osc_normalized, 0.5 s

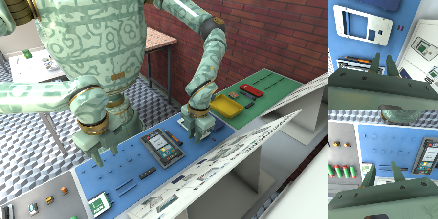R 440 -186 106, 0 0 -100, -29 96 0, 42. L 502 106 40, 1 -1 -100, 100 0 1, 20. Base. Camera 793 -236 542, -62 45 -64, 59 80 -1

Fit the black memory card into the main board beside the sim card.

[0.000, 0.000, 0.000, 0.000, 0.000, 0.000, 0.23, 0.163, 0.428, -0.044, 0.009, -0.002, -0.002, 0.64, 0.000, 0.000, 0.000]
